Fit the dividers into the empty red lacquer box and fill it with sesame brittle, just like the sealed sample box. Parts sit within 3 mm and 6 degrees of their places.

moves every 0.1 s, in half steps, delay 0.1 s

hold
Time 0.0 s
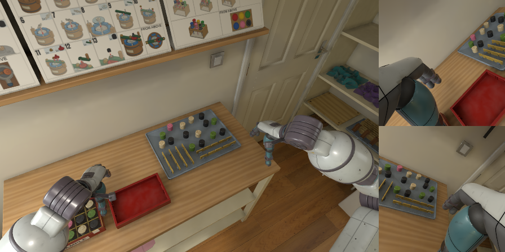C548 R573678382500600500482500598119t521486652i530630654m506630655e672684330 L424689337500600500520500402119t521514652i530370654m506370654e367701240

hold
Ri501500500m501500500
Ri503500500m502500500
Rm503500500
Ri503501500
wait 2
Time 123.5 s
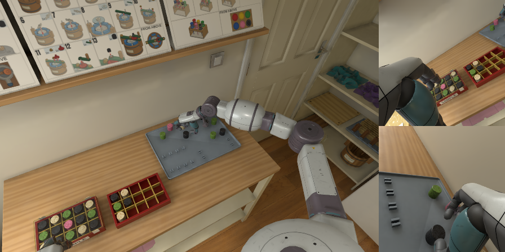C548 R497745456497600502404497529027t524525633i525590635m509554593e624684397 L421673273500600500548500413119t521514652i530370654m506370654e435659142

R500524500t500504500i501495500
R500514500t500503500i500495500
Rt500502500
Rt500502500i500496500
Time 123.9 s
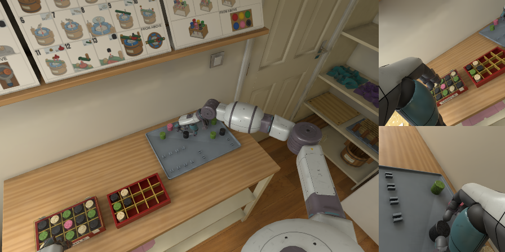C548 R497749457497600502404497529019t524530633i526585635m509554593e624686397 L421673273500600500548500413119t521514652i530370654m506370654e435659142

Rt500503500i501496500
Rt500499500i500499500
Rt500501499i500498499m500500498
Rt500502499m500499496
Rt500504499i500497499
Rm500500496
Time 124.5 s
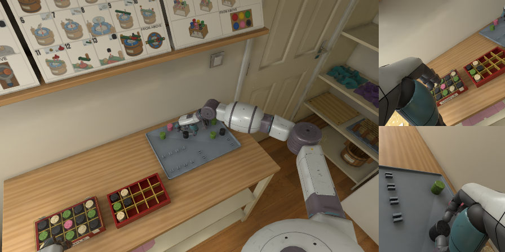C548 R497749457497600502404497529016t524532633i526582635m509554590e624686397 L421673273500600500548500413119t521514652i530370654m506370654e435659142

R500498500i501496499m500500496
R500486500m500500496e500486500
R501468498m500500496
R496440489
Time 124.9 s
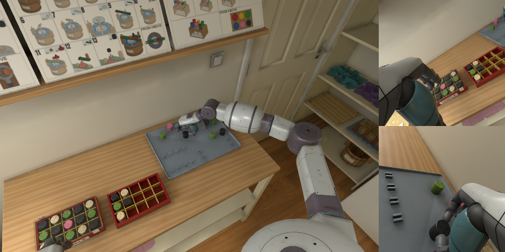C548 R497748457497600502404497529015t525533633i526582635m509554585e624683397 L421673273500600500548500413119t521514652i530370654m506370654e435659142

R488426477m500500497
R470440448m500501497e499462497
R458472416e496468498
R450494400e489474500
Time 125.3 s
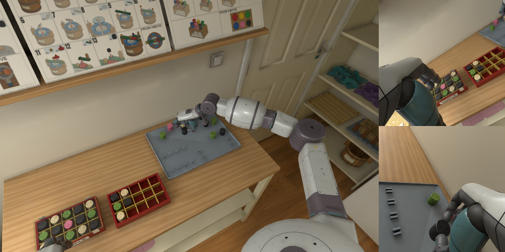C548 R495736452497600502405496530015t525533633i526582635m509554582e624678397 L421673273500600500548500413119t521514652i530370654m506370654e435659142

R448500399e485480500
R446498400e476476500
R448502399e473484501
R448500399e471482501
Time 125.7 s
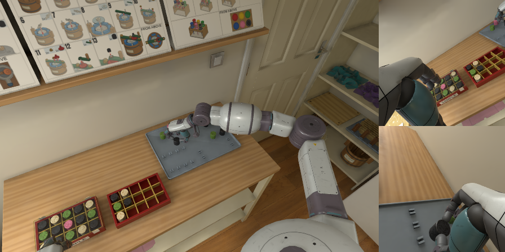C548 R484735431497600502405496530015t525533633i526582635m509555581e621673397 L421673273500600500548500413119t521514652i530370654m506370654e435659142

R448500399e462482501
R446498398e456480500
R448502399e452486501
R448500399e450486500
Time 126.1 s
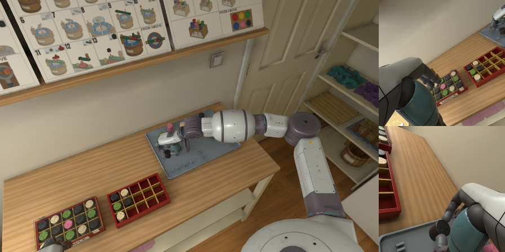C548 R473735411497600502405496530015t525533633i526582635m509555581e614670397 L421673273500600500548500413119t521514652i530370654m506370654e435659142

R448498399e446486498
R448500399e438488497
R448502399e434490495
R447498401e431492494
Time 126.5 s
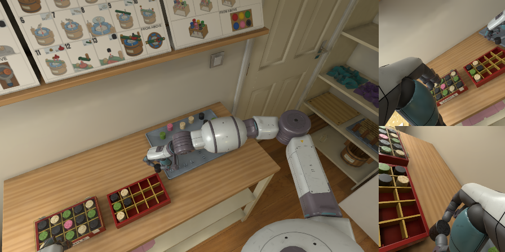C548 R462736390497600502405496530015t525533633i526582635m509555581e602667397 L421673273500600500548500413119t521514652i530370654m506370654e435659142

R448500399e428492490 Le500502500
R448500399e427488488
R449504397e419494484
R447496401e417494481
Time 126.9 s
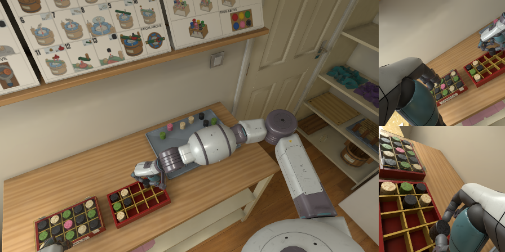C548 R451736369497600502405496530015t525533633i526582635m509555581e587665395 L421673273500600500548500413119t521514652i530370654m506370654e435660142

R449498401e418490477
R456504411
R464510428
R475510456
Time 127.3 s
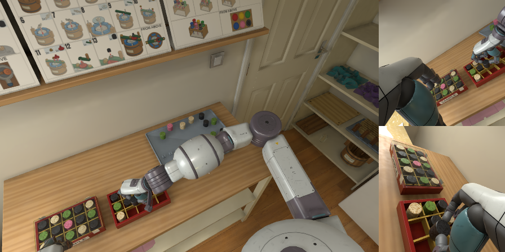C548 R440736348497600503405496530015t525533633i526582635m509555581e568664390 L421673273500600500548500413119t521514652i530370654m506370654e435660142

R489520480
R498516495499500502500
hold
hold
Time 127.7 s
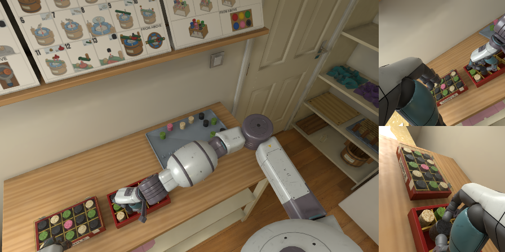C548 R437739344496600503405496530015t525533633i526582635m509555581e565666389 L421673273500600500548500413119t521514652i530370654m506370654e435660142

hold
R500508500
R502520501e501504503
R501532503
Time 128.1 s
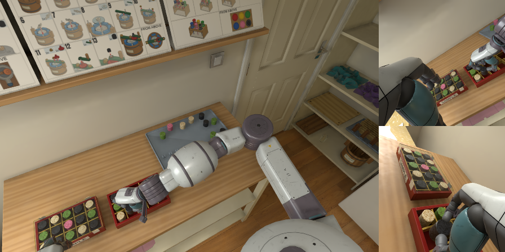C548 R438739344496600502405495530015t525533633i526582635m509555581e565666389 L421673273500600500548500413119t521514652i530370654m506370654e435660142

R499536502
R500534500
R500522500
R500510500
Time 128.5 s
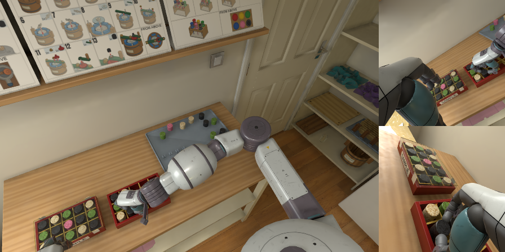C548 R438747344496600502405495530015t525533633i526582635m509555581e565671390 L421673273500600500548500413119t521514652i530370654m506370654e435659142

hold
hold
Rt500501500i500498500
Rt500500499i500499500
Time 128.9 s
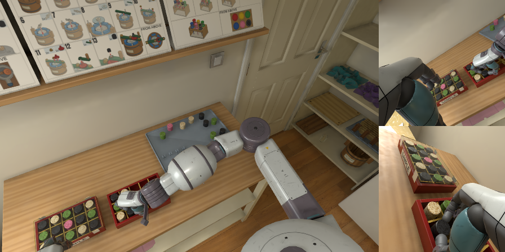C548 R438747344496600502405495530015t525533633i526582635m509555581e565671390 L421673273500600500548500413119t521514652i530370654m506370654e435659142

Rt500499500i500501500
Rt500499500
Rt500499500i500501499
Rt500498500i500501499
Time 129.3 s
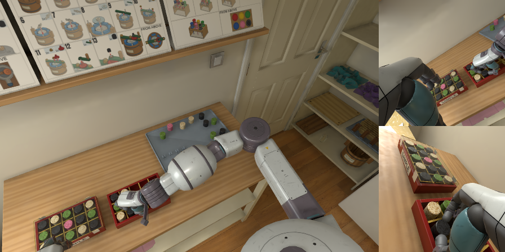C548 R438747344496600502405495530017t525532633i526584636m509555581e565671390 L421673273500600500548500413119t521514652i530370654m506370654e435659142

R500494500t500494501i499505499m500500501
R502486501t500490501i499508500m500499506
R502474501t500494500m500500507
R503468508m500500508e509474500
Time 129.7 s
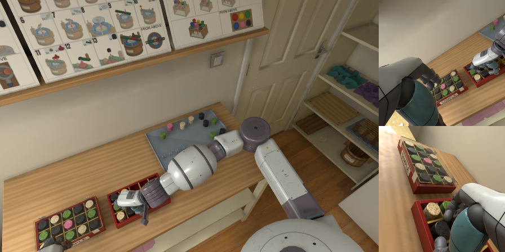C548 R438746344496600502405495530025t524526634i525588635m509555582e565670390 L421673273500600500548500413119t521514652i530370654m506370654e435659142

R508464536t500501499i500501500m500500506
R515466570t500501500m500500505
R521480597e560492517
R524492611e560500517
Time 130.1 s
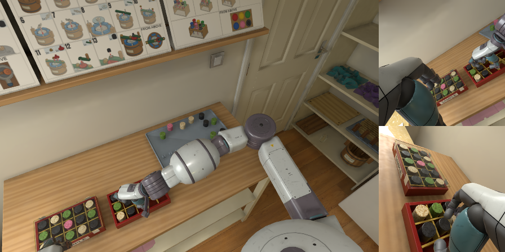C548 R439739351496600503405495530029t524524633i525592635m509554591e570666391 L421673273500600500548500413119t521514652i530370654m506370654e435659142

R524500615e556508516
R524500615e554512517
R525502613e551512513
R525500613e544510510
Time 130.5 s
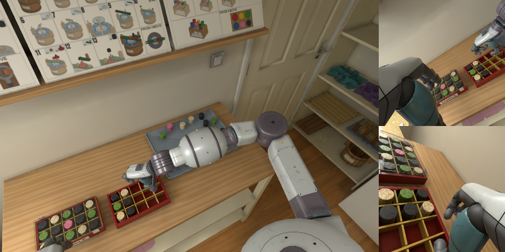C548 R445738374496600502405496530029t524524633i525592635m509555593e582667394 L421673273500600500548500413119t521514652i530370654m506370654e435659142

R527500614e540510509
R527500614e538514508
R525498613e530514507
R524498615
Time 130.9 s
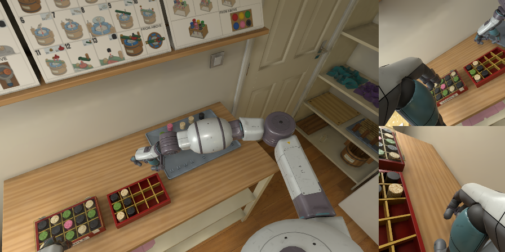C548 R450738397496600502405496529029t524524633i525592635m509555593e591669396 L421673273500600500548500413119t521514652i530370654m506370654e435660142

R525502613
R524502615
R525500613e507520503
R525500613e499514502
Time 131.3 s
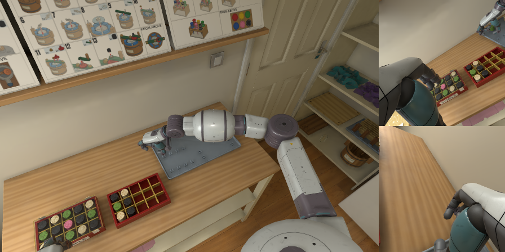C548 R455738420496600502404496529029t524524633i525592635m509555593e595674397 L421673273500600500548500413119t521514652i530370654m506370654e435660142

R525500613
R524502611
R520512598
R516522579
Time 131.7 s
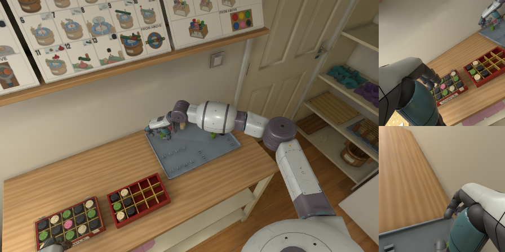C548 R461738443496600501404496529029t524524633i525592635m509555593e594679398 L421673273500600500548500413119t521514652i530370654m506370654e435659142

R510528546
R505524519
R501516503
hold
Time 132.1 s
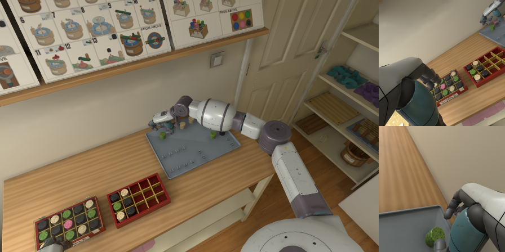C548 R463743454496600501404496529029t524524633i525592635m509555593e592685398 L421673273500600500548500413119t521514652i530370654m506370654e435659142

hold
hold
R501512503t500501500i500498500e500500500
R503524503t500504500i500495500e497504501
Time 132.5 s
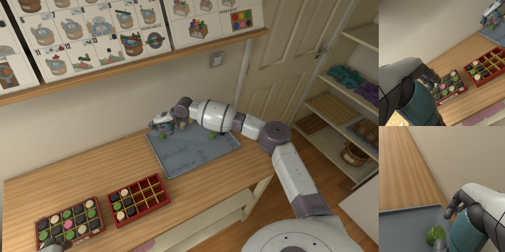C548 R463744454496600502405496529028t524524633i525592635m509555593e592685398 L421673273500600500548500413119t521514652i530370654m506370654e435659142

R503528503t500505500
R500522500t500505500i501495500
R500514500i501495500
Rt500502500i501495500
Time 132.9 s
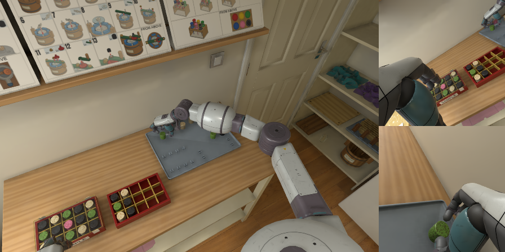C548 R464749455496600502404496529021t524529633i525586635m509555593e592686398 L421673273500600500548500413119t521514652i530370654m506370654e435659142

R500500500t500502500i500495500
Rt500503500i500495500
Rt500499500i500499500
Rt500501499i500498499m500500498
Rm500499496
Rt500504499i501497499
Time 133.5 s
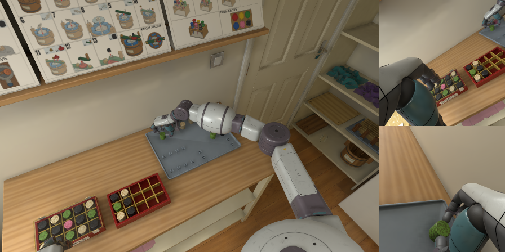C548 R464749455496600502405496529017t524530633i526581635m509555592e592687398 L421673273500600500548500413119t521514652i530370654m506370654e435659142

Rm500500496
R500498500i501496499m500500496
R500488500m500500496
R501470498m500500496
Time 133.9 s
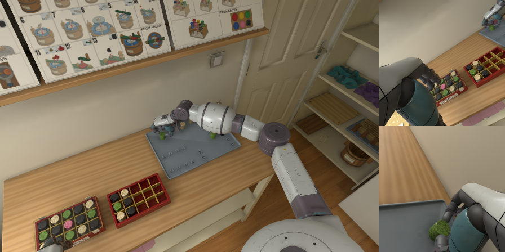C548 R464749455496600502405496529015t525532633i526582635m509554586e592687398 L421673273500600500548500413119t521514652i530370654m506370654e435659142

R499442493m500500496
R494426480e504458500
R483440449m500501498e507454499
R474470414
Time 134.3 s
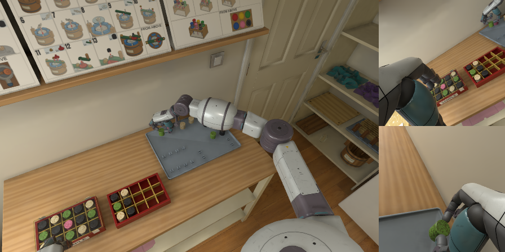C548 R463738452496600502405496530015t525532634i526582635m509554582e593682398 L421673273500600500548500413119t521514652i530370654m506370654e435659142

R469490397
R468498394
R467500396e493474497
R467500396e485470495
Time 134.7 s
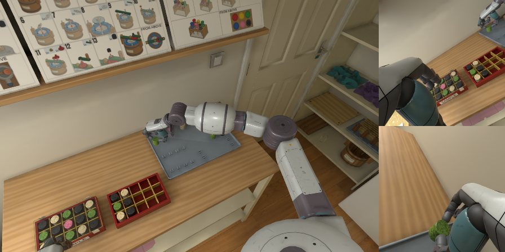C548 R456736432496600502405496530016t525532634i526582635m509555581e594676397 L421673273500600500548500413119t521514652i530370654m506370654e435659142

R468498394e483472495
R468500392e478480495
R468500394e475478493
R467502396
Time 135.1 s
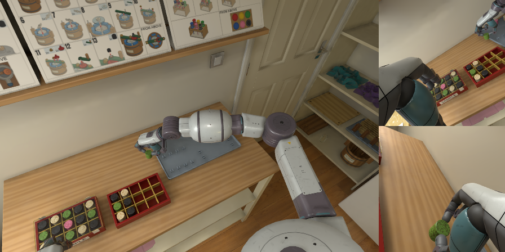C548 R449735410496600502405496530016t525532634i526582635m509555581e591670396 L421673273500600500548500413119t521514652i530370654m506370654e435659142

R469500397
R468500394
R469498395e457480488
R469500397
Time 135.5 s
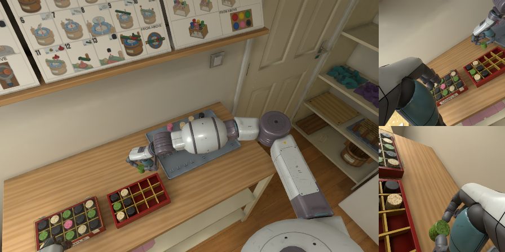C548 R443736389496600502405495530016t525532634i526582635m509555581e584667395 L421673273500600500548500413119t521514652i530370654m506370654e435659142

R472504409
R477510427
R487514455
R495518481
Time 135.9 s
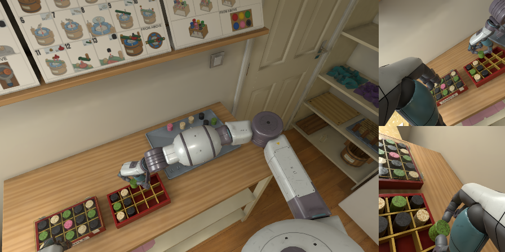C548 R437737371496600503405495530016t525532634i526582635m509555581e574665392 L421673273500600500548500413119t521514652i530370654m506370654e435659142

R500514496
hold
hold
hold
R502510501e498500499
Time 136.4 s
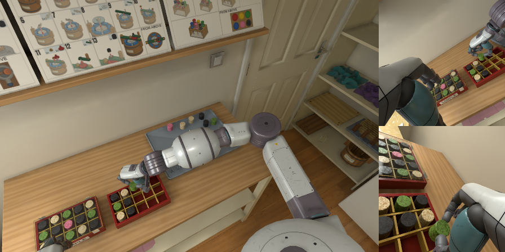C548 R437739371496600502405495530016t525532634i526582635m509555581e574666392 L421673273500600500548500413119t521514652i530370654m506370654e435659142

R503520503e501504503
R503532503e501514503
R502536501e495522502
R500534500e495520502
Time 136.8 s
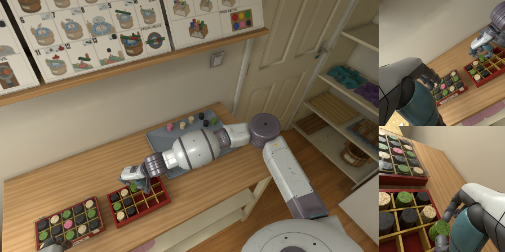C548 R437743371496600502405496530016t525532634i526582635m509555581e574667392 L421673273500600500548500413119t521514652i530370654m506370654e435659142

R498522499e497510501 Le500498500
R500510500
hold
R503506499
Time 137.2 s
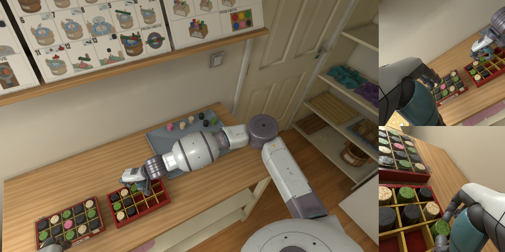C548 R437747371496600502405495530015t525533633i526582636m509555581e573670393 L421673273500600500548500413119t521514652i530370654m506370654e435659142

hold
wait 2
Rt500501500i500498499
Rt499500500i500499500
Rt500499500i500501500
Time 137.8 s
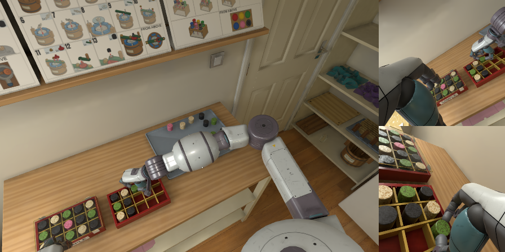C548 R437747371496600502405496530015t525533633i526582636m509555581e573670393 L421673273500600500548500413119t521514652i530370654m506370654e435659142

hold
Rt500498500i500501500
R500500500t500498500
R500494500t500493501i499505499m500500501
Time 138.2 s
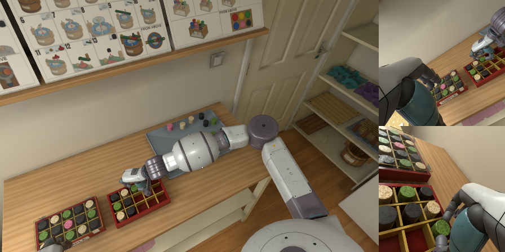C548 R437747371496600502405496530018t524532633i526584636m509555581e573670393 L421673273500600500548500413119t521514652i530370654m506370654e435659142

R500486500t500490501i499509499m500499506
R500476500t500493500i499507499m500500507
R501470507t500498500m500500507
R511464531t500502500m500500506
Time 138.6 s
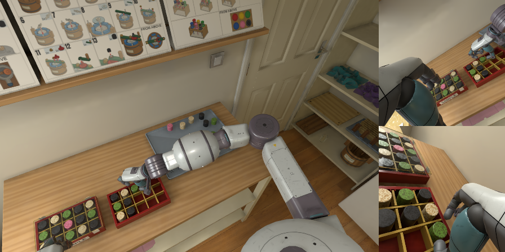C548 R437744371496600502405495530030t524523634i525592635m509554587e574669393 L421673273500600500548500413119t521514652i530370654m506370654e435659142

R521464562t500502500e534484506
R530476587m500500503e546490509
R535490600e549502513
R538502604e551514513
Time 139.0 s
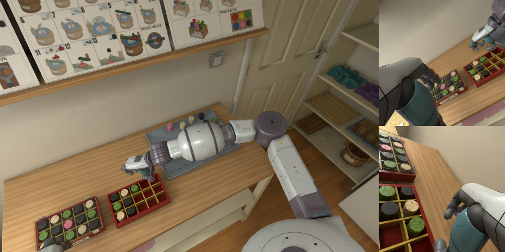C548 R442738384496600502405496530028t524525634i525592635m509554592e580666394 L421673273500600500548500413119t521514652i530370654m506370654e435659142

R537502606e545514511
R535500605e540512509
R535498605
R535500605
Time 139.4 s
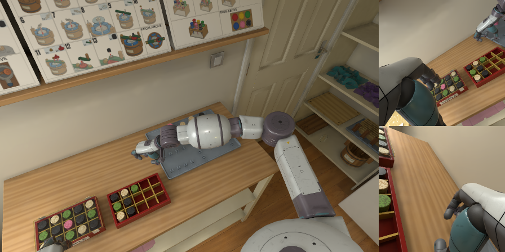C548 R450738405496600502405496529028t524525634i525592635m509554593e589669396 L421673273500600500548500413119t521514652i530370654m506370654e435660142

R537500606
R537500606e522520505
R537500606e518516504
R535500605e512520503
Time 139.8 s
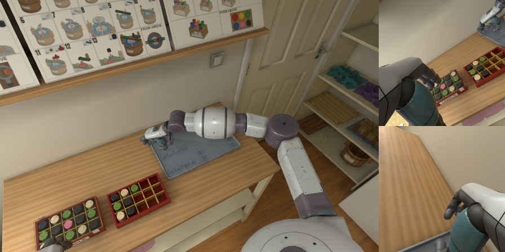C548 R458738430496600502405496529028t524525634i525592635m509554593e596674397 L421673273500600500548500413119t521514652i530370654m506370654e435659142

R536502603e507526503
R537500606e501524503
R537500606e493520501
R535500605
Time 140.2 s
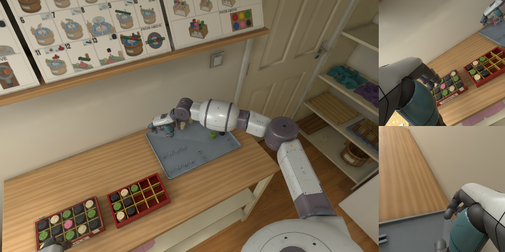C548 R465738448496600501404496529028t524525634i525592635m509554593e597678398 L421673273500600500548500413119t521514652i530370654m506370654e435660142

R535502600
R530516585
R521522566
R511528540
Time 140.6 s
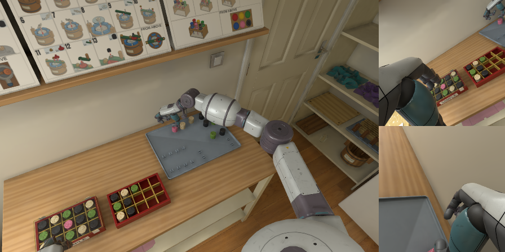C548 R472740467496600501404496529028t524525634i525592635m509554593e593684398 L421673273500600500548500413119t521514652i530370654m506370654e435659142

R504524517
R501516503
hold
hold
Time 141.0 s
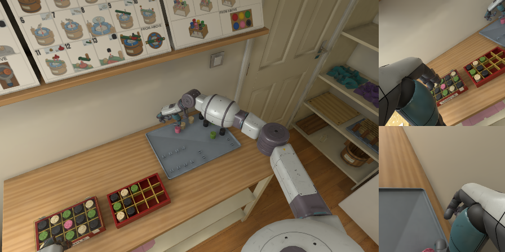C548 R473744471496600501404496529028t524525634i525592635m509554593e591687397 L421673273500600500548500413119t521514652i530370654m506370654e435659142

hold
R501488498
R506478496
R525470487e534474506
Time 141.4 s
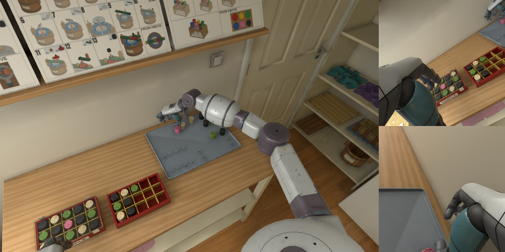C548 R473743470496600502405496529028t524525634i525592635m509554593e591687398 L421673273500600500548500413119t521514652i530370654m506370654e435659142

R545476478
R552496477
R544518480
R526530490
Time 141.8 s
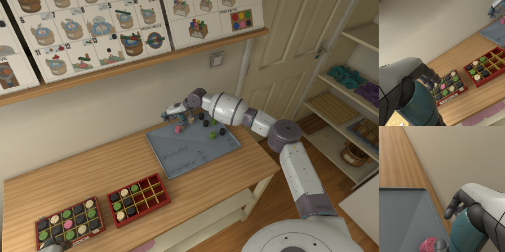C548 R481740466496600502405496530028t524525634i525592635m509554593e602683398 L421673273500600500548500413119t521514652i530370654m506370654e435659142

R511524496
R501514498
R498504499
hold
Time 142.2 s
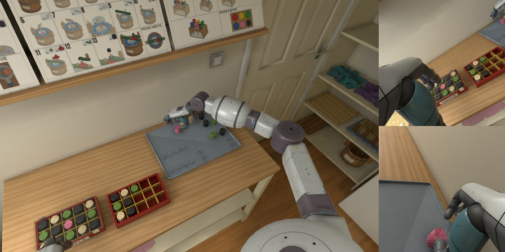C548 R484744465496600502405496529028t524525634i525592635m509554593e606685399 L421673273500600500548500413119t521514652i530370654m506370654e435659142

hold
hold
R500500500501500498500
hold
hold
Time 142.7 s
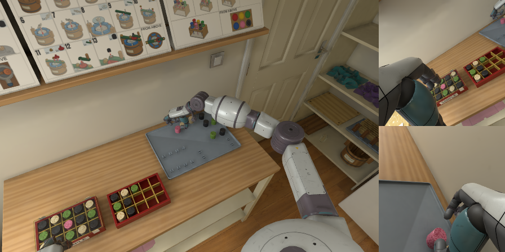C548 R484744465497600502404496529028t524525634i525592635m509554593e606685399 L421673273500600500548500413119t521514652i530370654m506370654e435659142

hold
R507512505t500502500i500499500
R510524507t500505499i500495500
R510530507t500505500
